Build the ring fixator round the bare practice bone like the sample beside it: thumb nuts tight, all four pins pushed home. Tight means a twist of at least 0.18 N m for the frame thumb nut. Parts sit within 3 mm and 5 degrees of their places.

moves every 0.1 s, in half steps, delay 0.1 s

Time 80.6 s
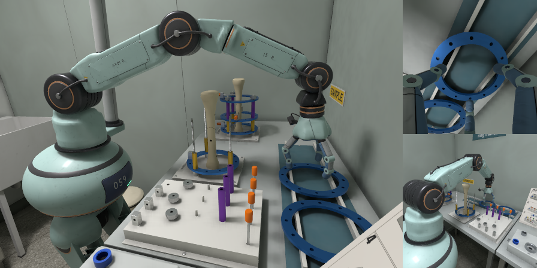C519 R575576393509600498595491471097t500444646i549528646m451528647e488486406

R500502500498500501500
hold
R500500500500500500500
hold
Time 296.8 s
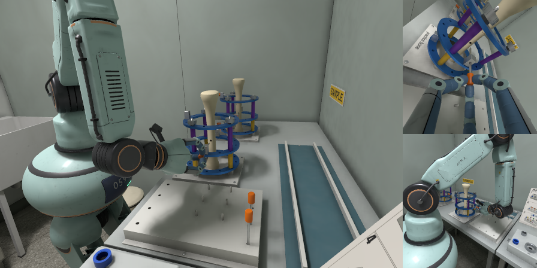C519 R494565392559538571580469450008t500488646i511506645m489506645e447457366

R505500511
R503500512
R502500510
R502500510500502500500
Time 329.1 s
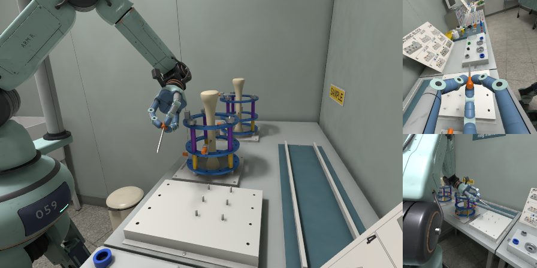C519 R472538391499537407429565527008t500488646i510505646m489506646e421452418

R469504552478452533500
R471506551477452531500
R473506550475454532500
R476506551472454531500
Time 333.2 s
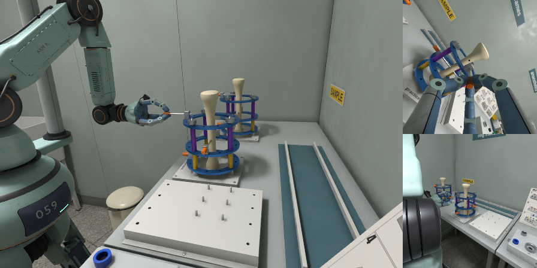C519 R466543437595498470473451417008t500488646i510505646m489506646e407458445

R509500496
R509500496
R512500497
R512500497
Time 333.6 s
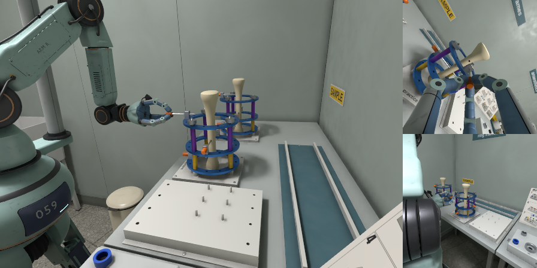C519 R468543436595498470473451417008t500488646i510505646m489506646e409458443

R512500497
R510500498
R510500498
R512500497
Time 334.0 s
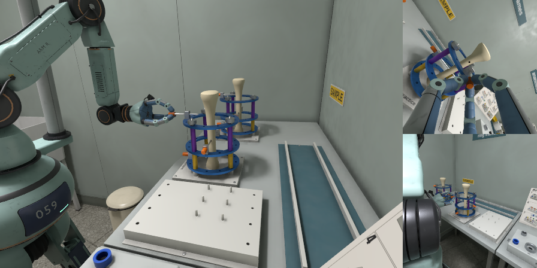C519 R470543436595498470473451417008t500488646i510505646m489506646e410458442

R511500495
R509500496
R510500498
R512500497
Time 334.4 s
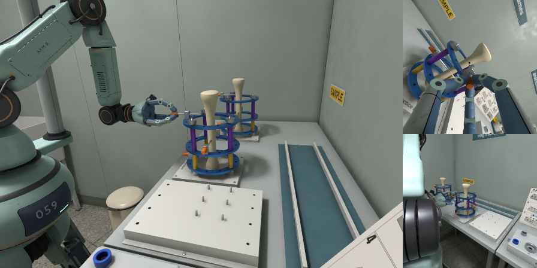C519 R473543435595498470473451417008t500488646i510505646m489506646e412458441

R512500497
R510500498
R510500498
R512500497
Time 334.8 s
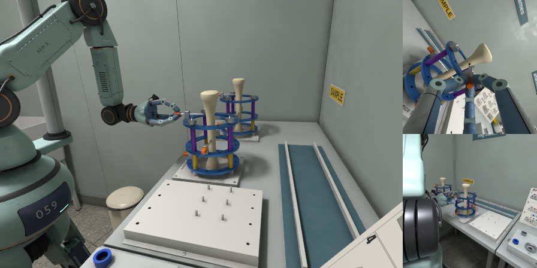C519 R475543434595498470473451417008t500488646i510505646m489506646e413458440

R512500497
R511500495
R509500496
R510500498
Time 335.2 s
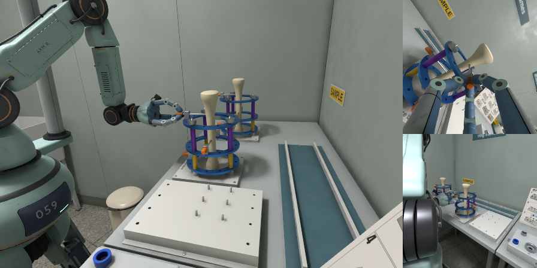C519 R478543433595498470473451417008t500488646i510505646m489506646e414458438

R510500498
hold
R502500499
hold
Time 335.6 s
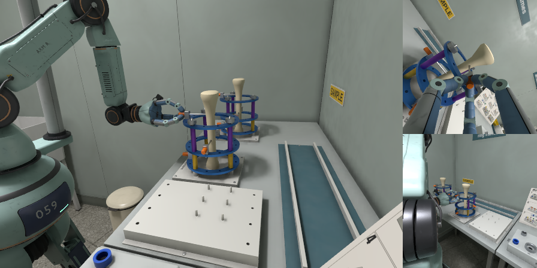C519 R479543433595498470473451417008t500488646i510505646m489506646e415458438

hold
Rt500509496i487493493m513493493
Rt500503499i496498498m504498498
Rt500499500i501501500m499501500
Rt500497500i503502500m497502500
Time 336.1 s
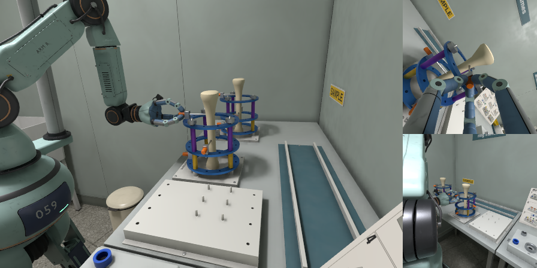C519 R479543433595498470473451417010t500487646i512506646m488507646e415458438

Rt500495500i505503500m496502500
Rt500493500i506504500m494503500
hold
hold
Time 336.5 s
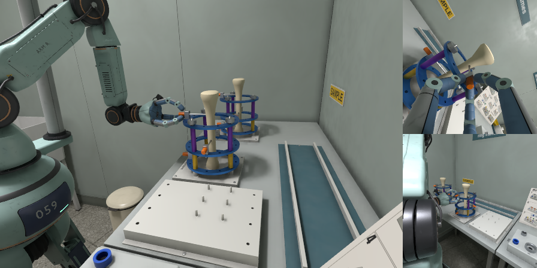C519 R479543433595498470473451417023t500480646i517510646m483509646e415458438

R498500501
R488500503
R477500507t500492500i507504500m493504500
R469498510t500485500i513507500m487508500
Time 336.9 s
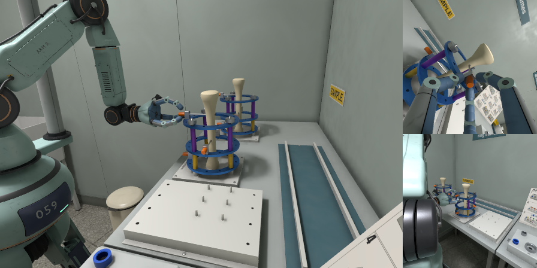C519 R477543434595498470473451417029t500477646i519511646m480511646e414458439

R466496512i512507500
R460484514
R457472516
R457466516
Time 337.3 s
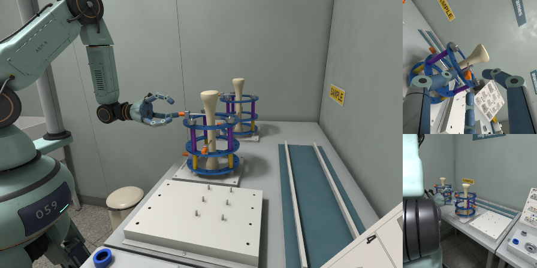C519 R468539437596498470474451417055t500464646i531518646m469518646e407455441

R458470513
R469476508
R482486504
R494494501500500500500
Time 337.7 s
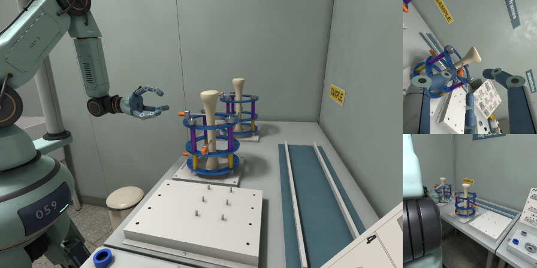C519 R461534439595499470474451417056t500464646i531518646m469518646e400450441

hold
hold
hold
hold
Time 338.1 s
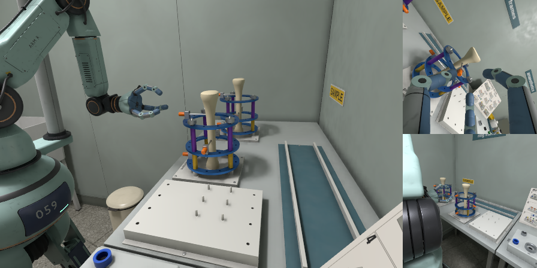C519 R461534439596499470474451417056t500464646i531518646m469518646e400450441

hold
hold
hold
hold
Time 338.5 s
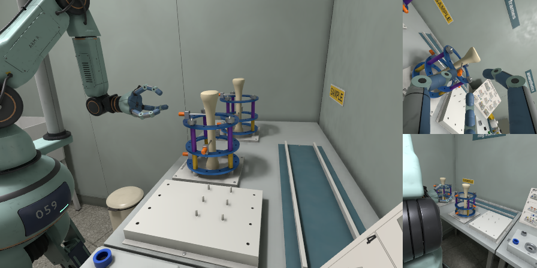C519 R461534439596498470474451417056t500464646i531518646m469518646e400450441

done
